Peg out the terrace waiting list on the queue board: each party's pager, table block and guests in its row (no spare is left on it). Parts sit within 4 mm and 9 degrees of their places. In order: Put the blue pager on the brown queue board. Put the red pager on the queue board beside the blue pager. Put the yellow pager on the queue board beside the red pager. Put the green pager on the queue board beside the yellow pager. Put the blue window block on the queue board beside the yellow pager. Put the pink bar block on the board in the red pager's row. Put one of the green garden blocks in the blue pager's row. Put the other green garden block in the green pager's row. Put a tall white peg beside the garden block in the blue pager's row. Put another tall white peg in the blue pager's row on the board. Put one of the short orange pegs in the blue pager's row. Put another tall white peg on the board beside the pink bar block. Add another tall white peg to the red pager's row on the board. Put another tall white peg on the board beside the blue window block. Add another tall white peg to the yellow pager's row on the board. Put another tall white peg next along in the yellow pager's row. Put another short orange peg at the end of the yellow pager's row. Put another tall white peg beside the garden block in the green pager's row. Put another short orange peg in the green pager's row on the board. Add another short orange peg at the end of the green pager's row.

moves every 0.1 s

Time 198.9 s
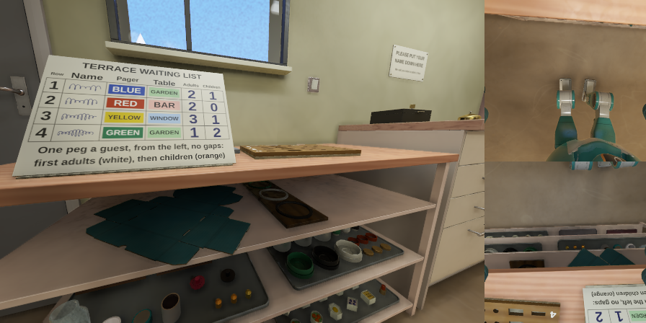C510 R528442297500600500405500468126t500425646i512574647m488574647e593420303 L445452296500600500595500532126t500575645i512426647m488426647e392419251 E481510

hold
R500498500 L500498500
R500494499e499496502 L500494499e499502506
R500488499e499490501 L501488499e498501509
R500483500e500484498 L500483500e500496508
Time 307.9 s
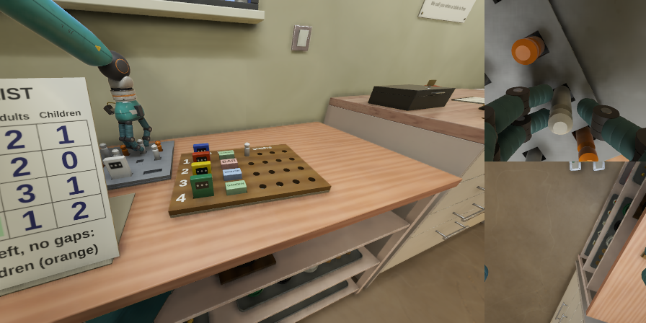C531 R571441231500600500430500572126t500425646i512574647m488574647e593419169 L413556379500600500522500598017t500517646i512483647m488484647e396455322 E546530

Lt500494500i500506500m500506500
Lt500496500i500505500m500505500
Lt500496499i500503499m500503499
Lt500492496i500505497m500506497
Lt500490495i500506497m500507497
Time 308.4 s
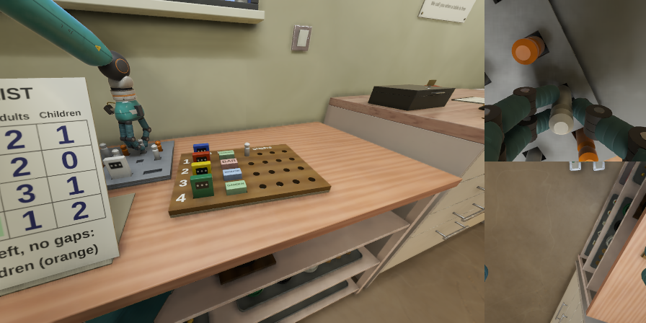C531 R571441231500600500430500572126t500425646i512574647m488574647e593419169 L413556379500600500522500598008t500513645i512487646m488488647e396455322 E546530

Lt500491496
L500495500t500491496i500507498m500507497
L501486500t500491496i500507497m500508497
L506474500t500490496i500508497m500509497
L514464499
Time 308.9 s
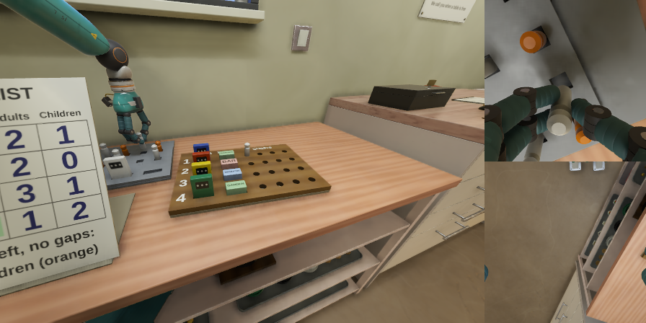C531 R571441231500600500430500572126t500425646i512574647m488574647e593419169 L415548379500600500522500598007t500512645i512488646m488488646e395451320 E546530

L525462499500501500500
L537467499
L545475499499501500500
L550482498499501500500
L552487498500502500500
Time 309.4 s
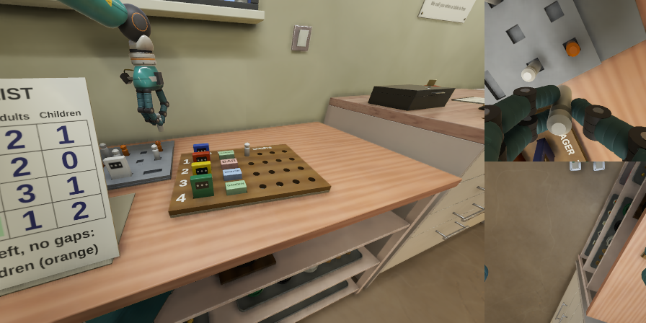C531 R571441231500600500430500572126t500425646i512574647m488574647e593419170 L437534378500600500524500597007t500512645i512488646m488488647e397449321 E546530

L552491498
Re500501500 L553494497500501499500e520513517
L553496497499502499500
L553497498
L553501497500501500500
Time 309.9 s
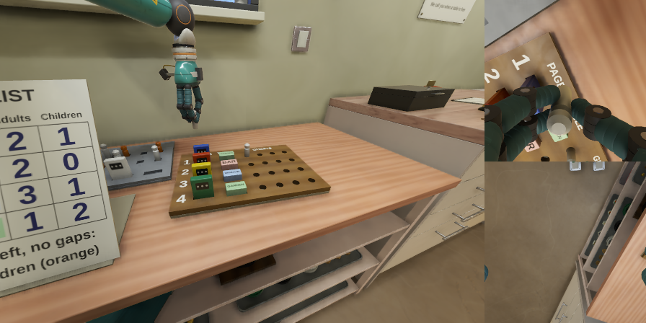C531 R571442231500600500430500572126t500425646i512574647m488574647e594419170 L465532377500600499526500596007t500512645i512488646m488488647e408457330 E546530

L553501498500502500500
L553502498
L553505497500501500500
L552507497501501500500
L551511497501502500500
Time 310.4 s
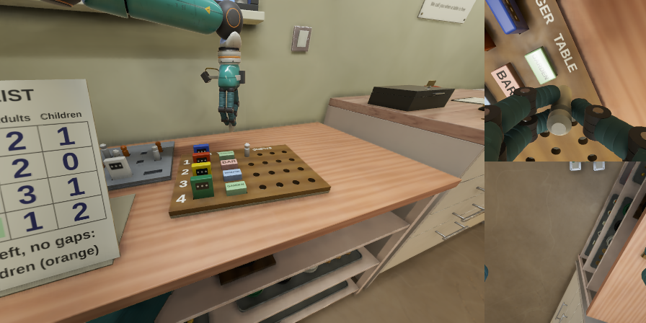C531 R571442231500600500430500572126t500425646i512574647m488574647e593419170 L494534376500600500529500596007t500512645i512488646m488488647e429467337 E546530

L550516497
L545524498500501500500
L538531498
L526532498
L513527499500501499500
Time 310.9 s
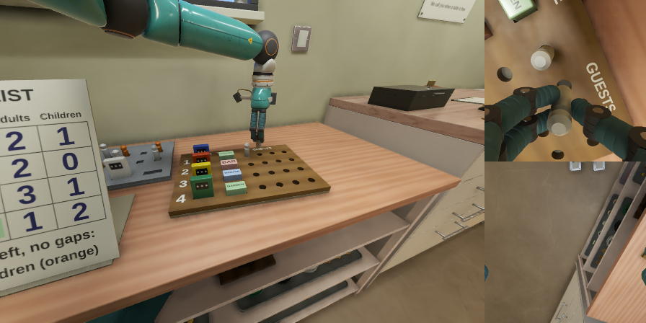C531 R571442231500600500430500572126t500425646i512574647m488574647e593419170 L514548375500600500531501595007t500512645i512488646m488488647e450477338 E546530

L504518500m500509496
L500508501
L500502500501500500500
L500500500
hold
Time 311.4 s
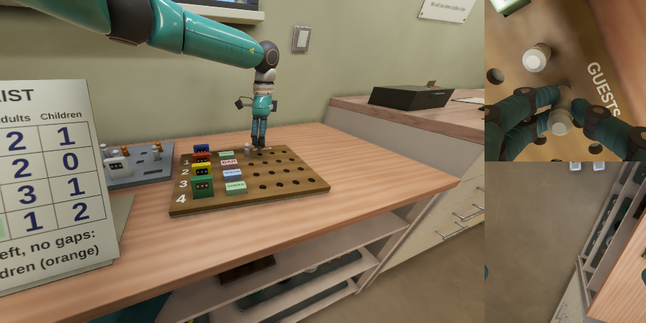C531 R571442231500600500430500572126t500425646i512574647m488574647e593419170 L514552375500600500531500595007t500512645i512488646m488488646e452479337 E546530

L500501500
L500503500
L500505499
L500505499
L500505500
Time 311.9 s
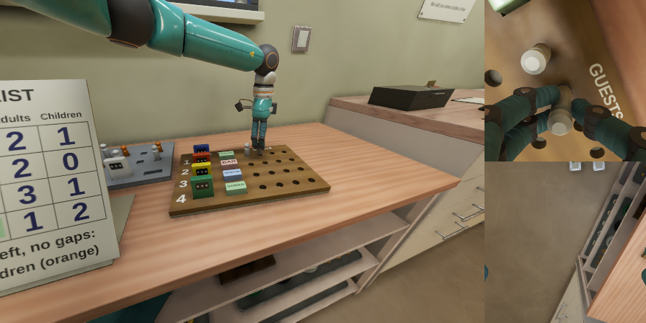C531 R571442231500600500430500572126t500425646i512574647m488574647e594419170 L514554375500600500531500595007t500512645i512488646m488488646e452480337 E546530

L500505500
L500505500
L500505500
L500505500
L500505500
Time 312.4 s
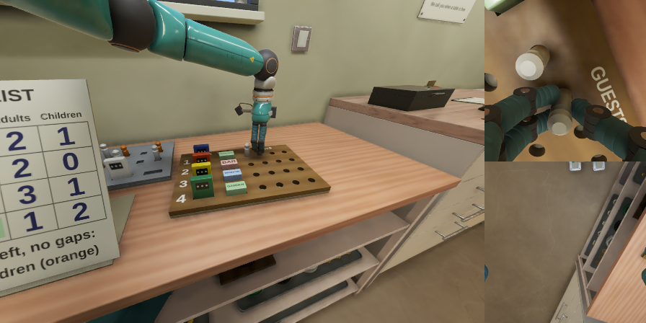C531 R571442231500600500430500572126t500425646i512574647m488574647e594419170 L514556375500600500531500595007t500512645i512488646m488488646e453482337 E546530

L500504500
hold
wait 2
Lt500495498i500504499m500505498
Lt500499500i500501500m500501500
Lt500502500i500498500m500499500
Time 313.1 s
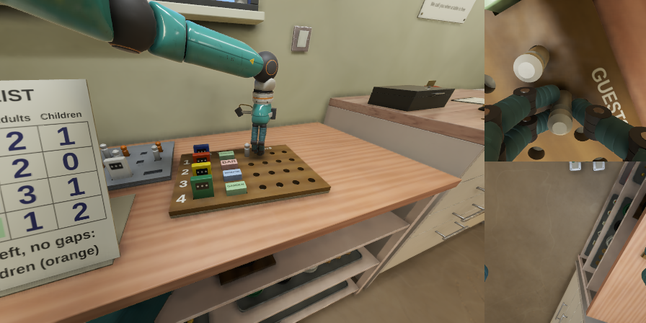C531 R571442231500600500430500572126t500425646i512574647m488574647e594419170 L514557375500600500531500595008t500513645i512487646m488488646e453482337 E546530

Lt500503500i500497500m500497500
Lt500503500i500496500m500496500
Lt500503500i500496500m500496500
Lt500503500m500497500
Lt500503500m500498500
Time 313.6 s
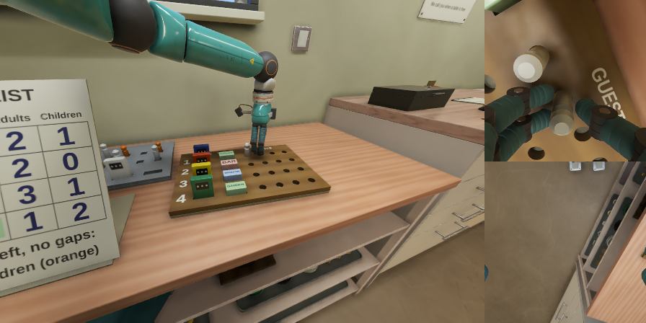C531 R571442231500600500430500572126t500425646i512574647m488574647e594419170 L514557375500600500531500595018t500518645i512482646m488483646e453482337 E546530

Lm500498500
Li500499500
L500495500t500501500
L500486500
L499472501
L496460501499501500500
